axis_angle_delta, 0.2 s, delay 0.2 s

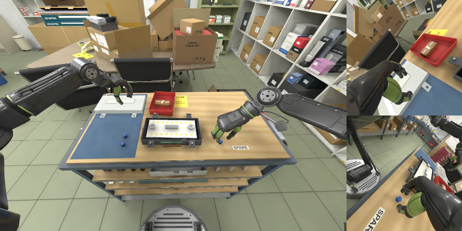R 398 -216 51, 0 0 -100, -16 99 0, 35, tips 15 22 125, 23 71 126, 6 72 126, -10 40 66, -21 39 60. L 596 242 109, -1 -2 -100, -92 38 0, 47, tips 15 -16 124, 24 -77 125, 6 -78 125, -10 -40 66, -21 -39 60. Base. Head 0 46. Camera 103 0 498, 69 0 -72, 0 -100 0

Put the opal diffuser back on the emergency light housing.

right rotation: 0.86 0.50 0.10 0.1; gripper: 3.5; thumb: 0.0 0.0 0.0; index: 0.0 0.1 -0.1; middle: 0.0 0.0 -0.1; ring: 0.0 0.0 0.0; little: 0.0 0.0 0.0
left position: 5.1 5.2 -1.2; rotation: 0.03 -0.02 1.00 23.7; gripper: 4.7; thumb: 0.0 0.0 0.0; index: 0.0 0.0 0.0; middle: 0.0 0.0 0.0; ring: 0.0 0.0 0.0; little: 0.0 0.0 0.0
base: 0.0 0.0 0.0
